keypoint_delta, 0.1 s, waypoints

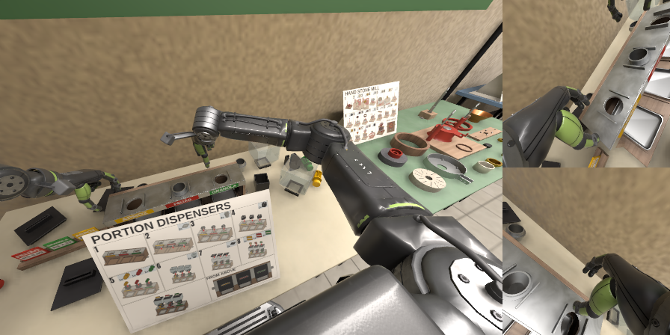R -174 412 461, -1 100 1, -48 -1 88, 59, tips 15 10 124, 24 84 125, 6 84 125, -10 40 66, -21 39 60. L -449 434 303, 0 100 -1, -12 -1 -99, 59, tips 15 -10 125, 24 -84 125, 6 -84 126, -10 -40 66, -22 -39 60. Base. Head -21 45. Camera 615, 0 71 71, 100 0 0

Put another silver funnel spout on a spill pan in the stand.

R550494556508500499492500500t500500500i500500500m500500500r500500500l500500500 L486506577506501506494500498t500500500i500499500m500500500r500500499l500500500 B500499500
